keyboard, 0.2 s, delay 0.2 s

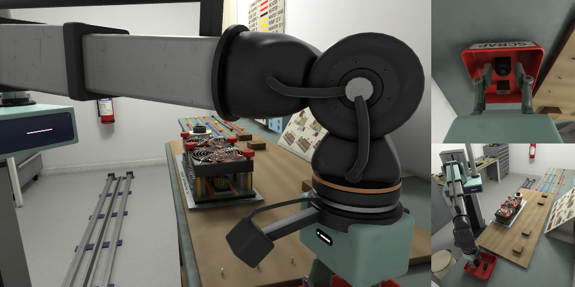R 108 241 218, 0 100 0, -34 0 94, 45. Base. Camera 276, -1 24 97, 100 3 0

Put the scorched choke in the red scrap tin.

> r9 z3
